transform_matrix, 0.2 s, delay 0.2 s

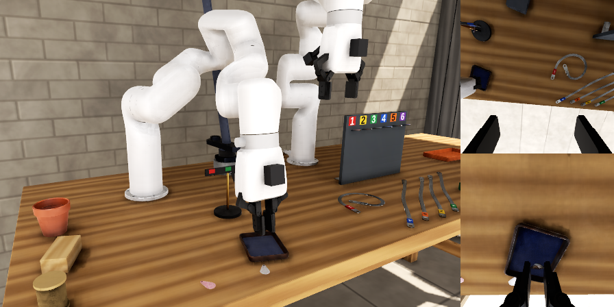R 495 -244 59, 13 -1 -99, 10 100 1, 17. L 463 3 305, 0 0 -100, 0 100 0, 89. Camera 968 -655 347, -80 55 -23, 57 82 0
right matrix: -0.986 0.099 0.132 0.495 0.099 0.995 -0.008 -0.244 -0.132 0.005 -0.991 0.059; gripper: 0.017
left matrix: -1.000 0.000 0.001 0.463 0.000 1.000 0.000 0.003 -0.001 0.000 -1.000 0.305; gripper: 0.089

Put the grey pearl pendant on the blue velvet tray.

right matrix: -0.980 0.100 0.173 0.504 0.099 0.995 -0.015 -0.251 -0.174 0.002 -0.985 0.033; gripper: 0.010
left matrix: -1.000 0.000 0.000 0.463 0.000 1.000 0.000 0.003 0.000 0.000 -1.000 0.305
